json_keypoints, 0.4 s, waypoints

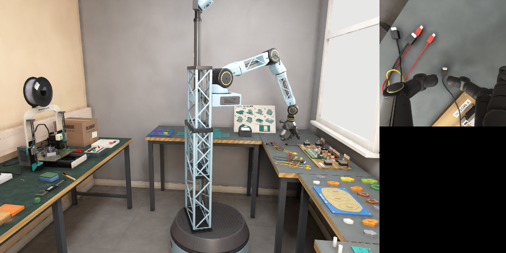R 718 173 48, -2 17 -98, 95 31 4, 17, tips 0 -22 158, 30 124 157, 0 18 159, -30 120 161. Base. Camera -506 -1774 635, 19 96 -21, 98 -19 0
{"arm": {"points": [720.2, 152.1, 166.0, 700.3, 167.0, 47.2, 735.7, 178.4, 48.5], "thumb": [0.0, -22.1, 157.7], "index": [30.3, 124.4, 157.2], "middle": [0.0, 18.4, 159.3], "ring": [-30.3, 120.1, 161.0]}, "base": [0.0, 0.0, 0.000]}

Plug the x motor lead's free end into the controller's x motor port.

{"arm": {"points": [722.1, 97.8, 142.2, 703.1, 163.3, 41.8, 739.2, 170.0, 46.1], "thumb": [0.0, -21.6, 157.3], "index": [30.3, 123.9, 157.9], "middle": [0.0, 19.2, 160.1], "ring": [-30.3, 125.1, 157.0]}, "base": [0.2, 0.0, 0.000]}
